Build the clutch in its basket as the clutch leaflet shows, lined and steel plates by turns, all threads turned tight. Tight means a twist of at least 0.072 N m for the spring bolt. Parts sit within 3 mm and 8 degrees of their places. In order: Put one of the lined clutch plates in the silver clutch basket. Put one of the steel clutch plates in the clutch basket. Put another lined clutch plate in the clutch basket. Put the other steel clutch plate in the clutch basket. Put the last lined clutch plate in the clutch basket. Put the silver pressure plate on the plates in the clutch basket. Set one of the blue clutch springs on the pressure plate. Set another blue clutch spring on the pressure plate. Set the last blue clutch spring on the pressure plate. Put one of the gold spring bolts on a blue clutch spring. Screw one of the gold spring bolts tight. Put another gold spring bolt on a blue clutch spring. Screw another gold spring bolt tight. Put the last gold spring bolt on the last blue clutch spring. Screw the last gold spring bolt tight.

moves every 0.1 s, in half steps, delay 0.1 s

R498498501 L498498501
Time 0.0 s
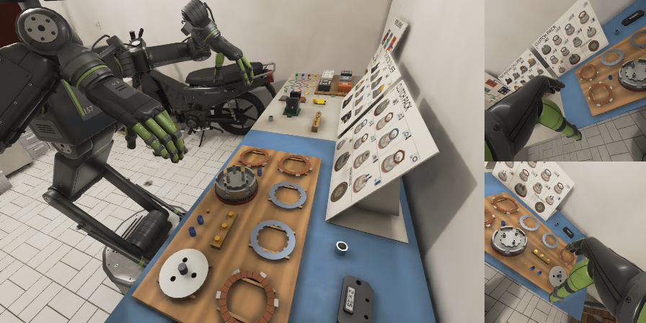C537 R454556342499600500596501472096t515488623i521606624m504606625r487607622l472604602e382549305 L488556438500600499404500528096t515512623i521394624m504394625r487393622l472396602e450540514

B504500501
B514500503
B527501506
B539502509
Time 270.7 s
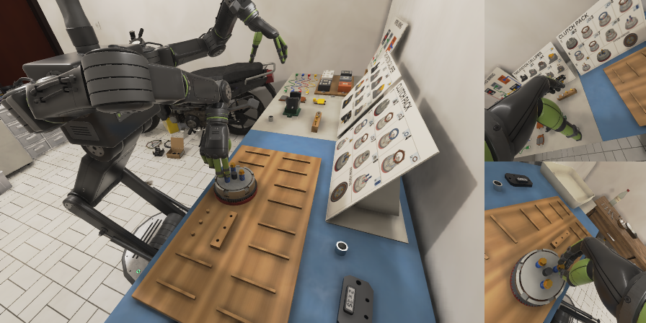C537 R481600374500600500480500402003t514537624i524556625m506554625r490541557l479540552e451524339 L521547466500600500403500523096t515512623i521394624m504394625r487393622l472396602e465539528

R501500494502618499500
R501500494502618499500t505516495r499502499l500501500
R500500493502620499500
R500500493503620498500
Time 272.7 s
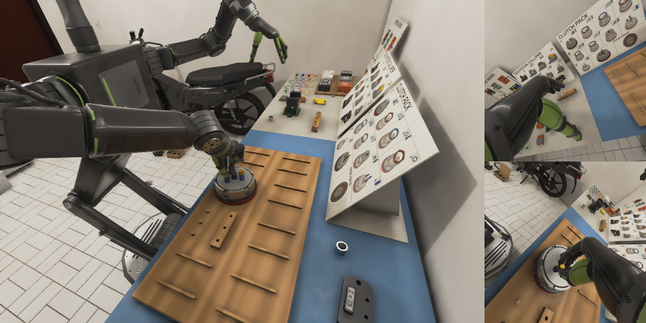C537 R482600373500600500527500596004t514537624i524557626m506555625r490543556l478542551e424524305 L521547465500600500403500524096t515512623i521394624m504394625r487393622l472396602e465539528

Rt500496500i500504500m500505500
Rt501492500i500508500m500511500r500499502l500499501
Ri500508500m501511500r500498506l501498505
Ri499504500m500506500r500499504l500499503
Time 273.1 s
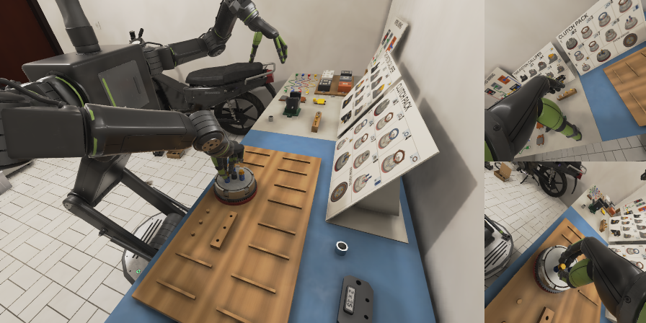C537 R482601373500600500527500596014t514532624i524562625m506561625r490543556l478542551e424524305 L521547465500600500403500524096t515512623i521394624m504394625r487393622l472396602e465539528

Rm500501500r501497504l501499505
Rm500498500r501498504l500500503
Ri500499500l500500502
R497498499499468498500r500500502l500500502
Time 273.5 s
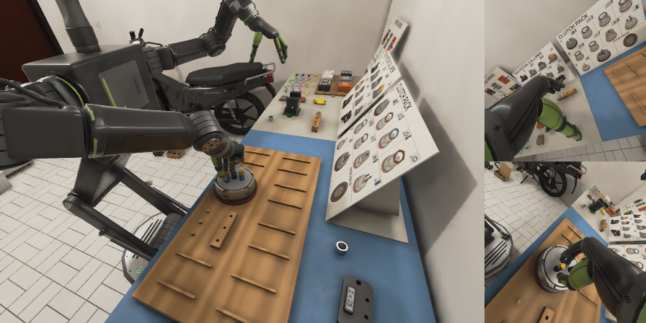C537 R482601373500600500527500596024t514528624i523566625m506567625r491539562l478540557e424524305 L521547465500600500403500523096t515512623i521394624m504394625r487393622l472396602e465539528

R497498499497424499500r499501502l501499502
R500498500498394501500
R499498503499384503500
R498498504499382503500r500500501
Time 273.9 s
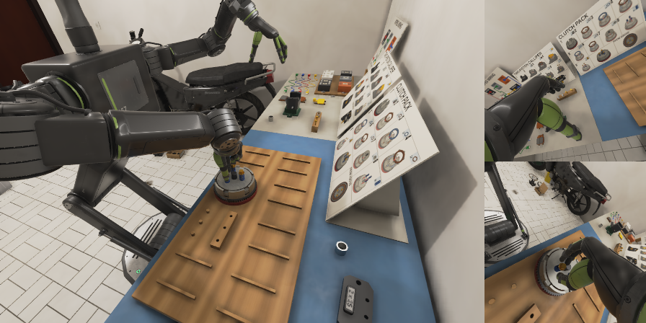C537 R482601373501600499480501598023t514528624i524565625m507566625r490540565l479539559e431530309 L521547465500600500403500523096t515512623i521394624m504394625r487393622l472396602e465539528

R498498504498382501500e573510583
R497498502498382501500
R496498501498384501500
R497496499497384499500
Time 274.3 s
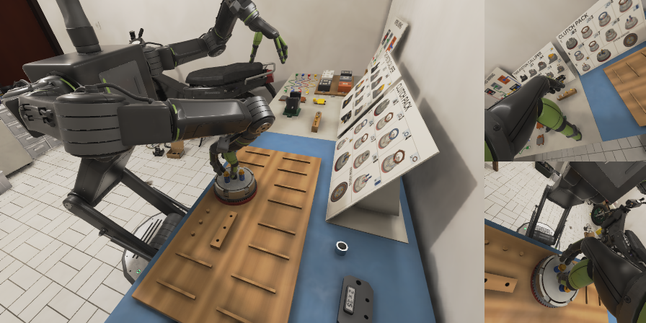C537 R482601373500600500412500547023t514528624i524565625m507566625r490540566l479539559e446533325 L521547465500600500403500523096t515512623i521394624m504394625r487393622l472396602e465539528

R497496499497382499500e530474566
R497498499497382499500e521458560
R497498499497382499500
R497498499497382499500
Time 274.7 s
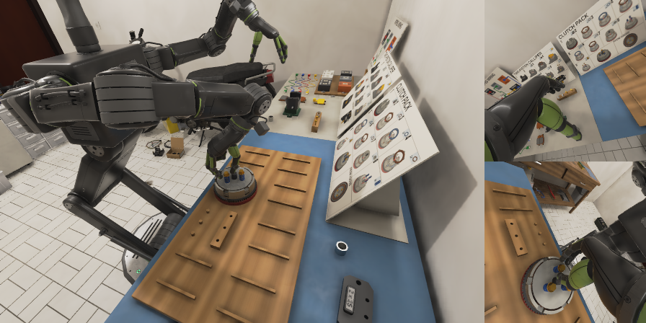C537 R482601374500600501407500463023t514528624i524565625m507566625r490540566l479539559e452529338 L521547465500600500403500524096t515512623i521394624m504394625r487393622l472396602e465539528

R496496498497384499500
R496496498497384499500e491468497
R498498497498384501500
R499498498500384500500
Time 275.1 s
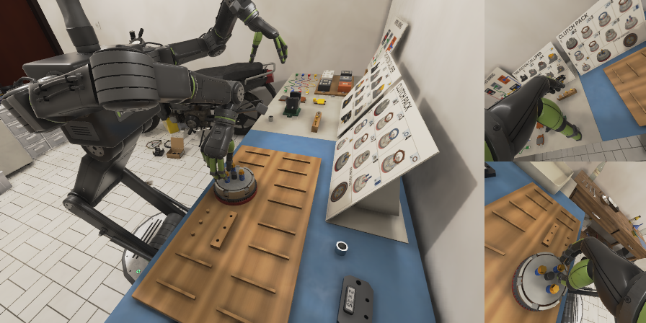C537 R481601373500600500469500405023t514528624i524565625m507566625r490540566l479539559e451523340 L521547465500600500403500523096t515512623i521394624m504394625r487393622l472396602e465539528

R497498499500384500500
R496498498497384499500
R498496497499384498500
R499496498500384500500
